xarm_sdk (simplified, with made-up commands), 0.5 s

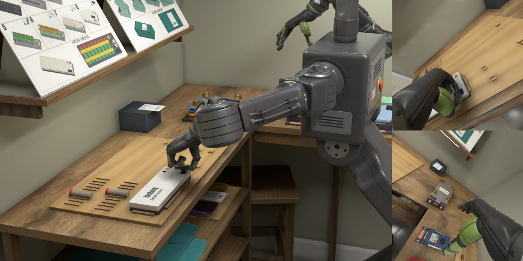R 267 -380 267, 0 0 -100, 100 0 0, 96, tips 15 -12 123, 21 106 124, 4 106 125, -13 107 122, -28 104 102. L 395 245 37, 0 0 -100, -100 -9 0, 0, tips 17 -40 107, 19 -52 109, 6 -44 74, -10 -40 66, -21 -39 59. Base. Camera -307 1585 721, 41 -84 -35, -90 -43 -3
right.set_servo_cartesian([266.5, -380.4, 266.8, -179.9, -0.1, 90.0])
right.set_gripper_position(850)
right.move_thumb(14.9, -12.0, 123.1)
right.move_index(21.1, 105.6, 124.2)
right.move_middle(3.9, 106.3, 125.3)
right.move_ring(-12.5, 106.7, 121.6)
right.move_little(-28.2, 104.4, 102.2)
left.set_servo_cartesian([395.1, 244.6, 37.0, -180.0, -0.2, -85.1])
left.set_gripper_position(0)
left.move_thumb(17.3, -40.4, 107.2)
left.move_index(19.4, -52.2, 108.6)
left.move_middle(6.1, -43.6, 74.1)
left.move_ring(-10.0, -39.9, 66.1)
left.move_little(-21.2, -38.7, 59.1)
base.move(0.0, 0.0, 0.0)

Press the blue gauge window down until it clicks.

right.set_servo_cartesian([266.4, -380.3, 266.8, -179.9, -0.1, 90.0])
left.set_servo_cartesian([394.1, 244.6, 31.6, -180.0, -0.2, -85.1])
left.move_thumb(17.4, -42.0, 105.1)
left.move_index(19.4, -48.1, 106.5)
left.move_middle(6.2, -43.6, 68.5)
left.move_ring(-10.0, -40.9, 61.5)
left.move_little(-21.5, -40.5, 55.3)
